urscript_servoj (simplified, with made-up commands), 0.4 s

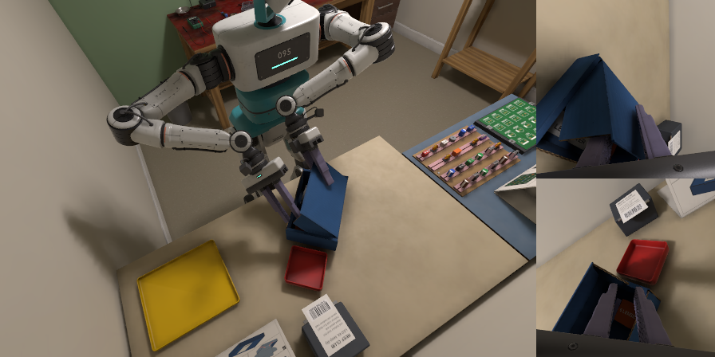R joints 103 66 -117 128 -144 51 -58, 537 -234 118, 74 14 -65, -35 -75 -56, 28. L joints 103 -7 -109 100 -126 87 30, 497 -82 126, 75 4 -66, 66 7 75, 33. Torso joints 341. Base. Camera 868 -418 824, -55 22 -80, 50 86 -10
right: servoj([1.7923, 1.1489, -2.0372, 2.2367, -2.5207, 0.8880, -1.0052])
right: rq_move(199)
left: servoj([1.8014, -0.1287, -1.9082, 1.7493, -2.2031, 1.5150, 0.5193])
left: rq_move(189)
set_torso([0.341])
set_base([0.000, 0.000, 0.0000])

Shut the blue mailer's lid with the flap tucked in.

right: servoj([1.8714, 1.2628, -2.0984, 2.2485, -2.4319, 0.7350, -1.4504])
left: servoj([1.7995, -0.1289, -1.9079, 1.7471, -2.1958, 1.5100, 0.5108])
left: rq_move(192)
set_base([0.000, 0.000, 0.0002])
